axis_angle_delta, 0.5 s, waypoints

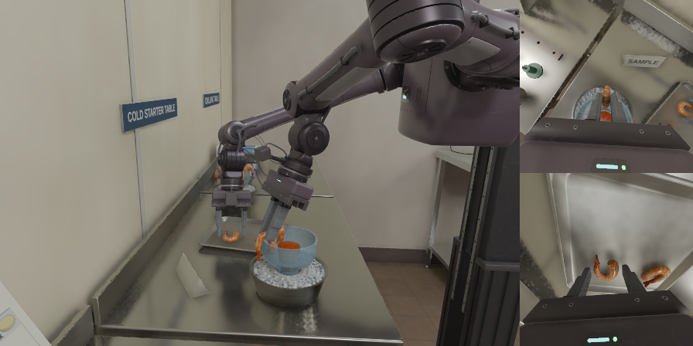R 584 -35 24, -3 30 -95, -100 -10 0, 57. L 471 221 144, 36 19 -91, 48 -88 0, 15. Base. Camera 453 862 435, 6 -97 -25, -100 -6 2

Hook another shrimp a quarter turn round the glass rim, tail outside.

right position: 0.0 -0.1 -0.4; rotation: 0.89 0.43 -0.15 0.5; gripper: 5.0
left position: 0.0 -0.1 -0.2; gripper: 2.6
base: 0.0 0.0 0.0
